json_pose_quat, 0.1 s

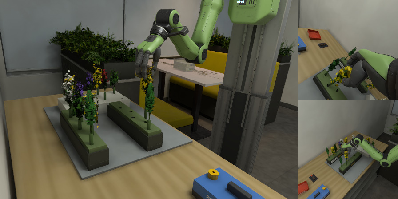R 577 -147 265, 7 -3 -100, 99 7 7, 36, tips 15 21 124, 24 72 125, 7 72 125, -10 40 64. Base. Camera 1159 344 439, -73 -60 -33, -65 76 6
{"arm": {"position": [0.577, -0.147, 0.265], "rotation": [0.036, 0.680, 0.732, 0.013], "gripper": 0.036, "thumb": [0.015, 0.021, 0.124], "index": [0.024, 0.072, 0.125], "middle": [0.007, 0.072, 0.125], "ring": [-0.010, 0.040, 0.064]}, "base": [0.000, 0.000, 0.000]}

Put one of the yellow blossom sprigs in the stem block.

{"arm": {"position": [0.577, -0.146, 0.252], "rotation": [0.039, 0.679, 0.733, 0.015], "gripper": 0.033, "thumb": [0.015, 0.023, 0.124], "index": [0.024, 0.070, 0.125], "middle": [0.007, 0.071, 0.124]}}
